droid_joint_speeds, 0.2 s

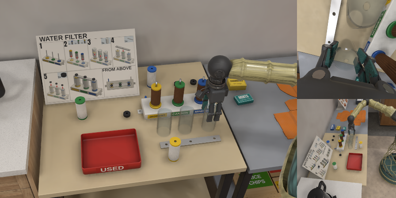R joints 137 88 44 119 92 89 -18, 553 -528 92, 0 0 -100, 75 -66 0, 57. Torso joints 563. Camera 135 426 1132, 44 -57 -70, -78 -63 2

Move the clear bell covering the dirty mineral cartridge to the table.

[0.00, 0.00, 0.00, 0.00, 0.00, 0.00, 0.00, 0.26, 0.000]
